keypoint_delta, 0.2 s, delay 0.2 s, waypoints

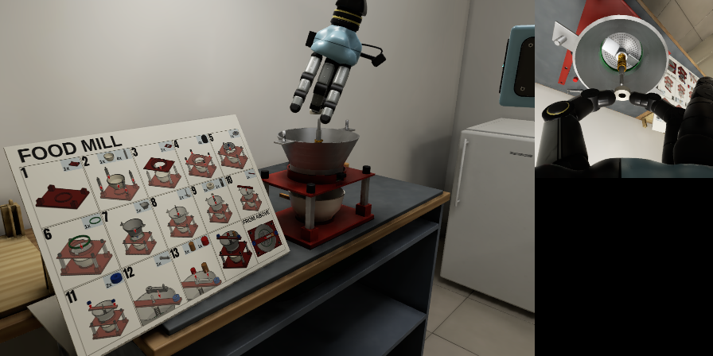R 106 113 882, -29 96 3, -22 -3 -97, 20, tips 0 -25 158, 30 119 162, 0 18 160, -30 121 160. Base. Camera 393, 0 29 96, 100 0 0

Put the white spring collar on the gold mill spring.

R503504500499500486505500514t500502499i500500500m500496498r500500500 B500500500
